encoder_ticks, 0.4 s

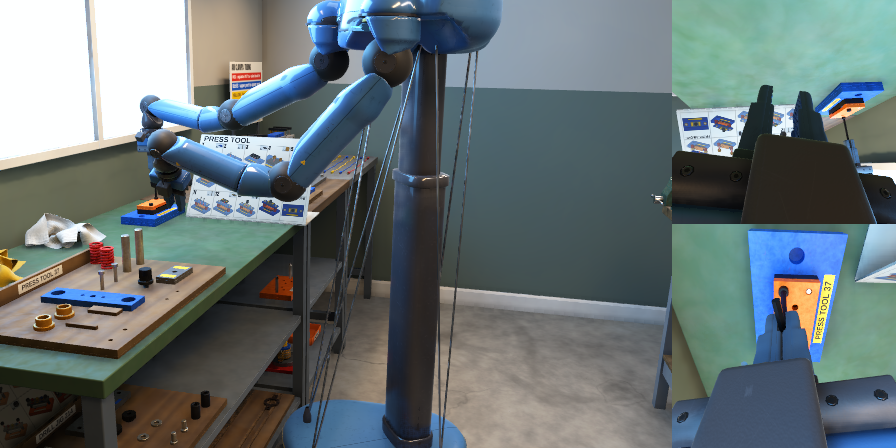R joints 42 57 42 0 -99 67, 557 -645 995, 0 1 -100, -95 32 0, 5. L joints -27 33 77 37 -99 92, 526 -163 991, -15 -59 -79, 84 -50 21, 22. Torso joints 712. Base. Camera 655 1598 1376, -31 -92 -24, -95 31 2
2527,2691,2529,2051,921,2806,5,1738,2427,2926,2467,924,3096,22,712,0,0,2048

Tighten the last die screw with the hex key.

2527,2691,2530,2051,920,2925,0,1737,2426,2927,2467,924,3096,22,712,0,0,2048
